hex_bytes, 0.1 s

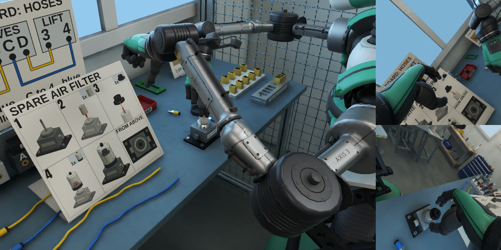R 43 512 845, 0 100 1, -8 1 -100, 52, tips 15 13 124, 23 80 126, 7 80 125, -10 41 66, -21 39 60. L -112 336 717, -32 90 29, 39 40 -83, 50, tips 15 -14 125, 23 -79 126, 6 -79 125, -10 -40 66, -21 -39 59. Base. Camera 627, -1 56 83, 100 1 0

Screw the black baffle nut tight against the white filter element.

7F47FE7FF8127EB59984B7FE83F8007FE7C57FC7F47C77FF8008008008008008008008008008008008007A6800800800800800800800800800800800800800800800800800800
